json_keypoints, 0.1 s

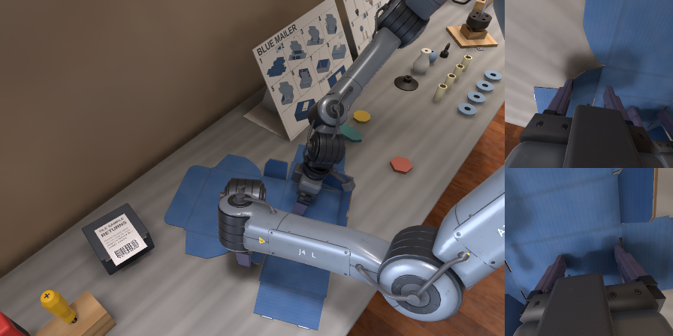R 350 -35 807, 20 -1 -98, -3 -100 0, 94. L 440 162 848, 0 -7 -100, -2 -100 7, 61. Base. Camera 321 584 1625, 16 -64 -75, -97 -24 -1
{"right": {"points": [325.7, -34.3, 924.6, 351.7, 21.8, 807.2, 348.7, -91.7, 807.1]}, "left": {"points": [440.1, 170.3, 968.2, 438.9, 122.2, 851.1, 440.9, 202.6, 845.8]}, "base": [0.0, 0.0, 0.000]}

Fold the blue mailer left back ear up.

{"right": {"points": [323.0, -36.8, 911.8, 349.3, 19.5, 794.3, 346.3, -94.5, 794.4]}, "left": {"points": [439.7, 207.2, 950.0, 438.1, 145.0, 839.9, 440.0, 223.5, 824.6]}}
